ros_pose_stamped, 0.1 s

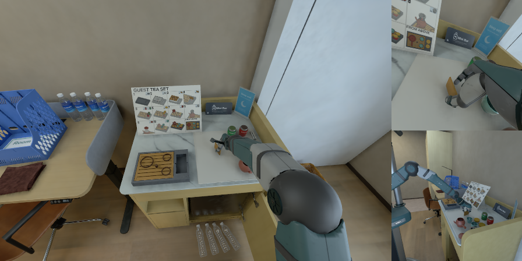R 353 634 48, -21 27 -94, 79 61 0, 23, tips 15 19 124, 15 70 126, 7 44 74. Base. Head 60 45. Camera -19 244 695, 35 62 -70, 87 -50 0
pose: {position: {x: 0.3532, y: 0.6339, z: 0.0479}, orientation: {x: -0.433, y: -0.884, z: -0.076, w: 0.159}}
gripper: {position: 0.0228}
thumb: {thumb_x: 0.0152, thumb_y: 0.0193, thumb_z: 0.1244}
index: {index_x: 0.0154, index_y: 0.0704, index_z: 0.1256}
middle: {middle_x: 0.0066, middle_y: 0.0437, middle_z: 0.0738}
base: {forward: 0.0000, left: 0.0000, turn_left: 0.000}
head: {pan: 1.049, tilt: 0.779}

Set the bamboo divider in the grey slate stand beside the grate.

pose: {position: {x: 0.3531, y: 0.6339, z: 0.0481}, orientation: {x: -0.433, y: -0.884, z: -0.076, w: 0.158}}
gripper: {position: 0.0168}
thumb: {thumb_x: 0.0152, thumb_y: 0.0233, thumb_z: 0.1244}
index: {index_x: 0.0154, index_y: 0.0645, index_z: 0.1256}
middle: {middle_x: 0.0066, middle_y: 0.0438, middle_z: 0.0739}
base: {forward: -0.0001, left: 0.0000, turn_left: 0.000}
head: {pan: 1.047, tilt: 0.779}
